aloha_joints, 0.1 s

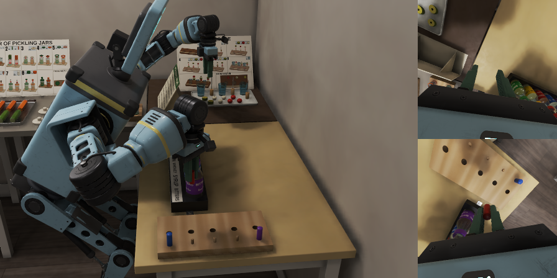R joints 142 75 -82 117 -74 110 -98, 411 -385 192, 0 0 -100, -61 -79 0, 15. L joints 149 62 -83 105 111 -114 69, 450 339 260, 0 -1 -100, 34 -94 1, 42. Torso joints 297. Base. Camera 466 -1449 861, -1 89 -46, 100 1 1
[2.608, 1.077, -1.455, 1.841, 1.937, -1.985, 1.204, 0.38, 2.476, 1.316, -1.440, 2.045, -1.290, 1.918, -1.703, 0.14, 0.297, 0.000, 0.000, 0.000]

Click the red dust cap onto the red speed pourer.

[2.609, 1.077, -1.454, 1.841, 1.937, -1.985, 1.204, 0.38, 2.560, 1.198, -1.431, 2.040, -1.186, 1.951, -1.559, 0.00, 0.297, 0.000, 0.000, 0.000]
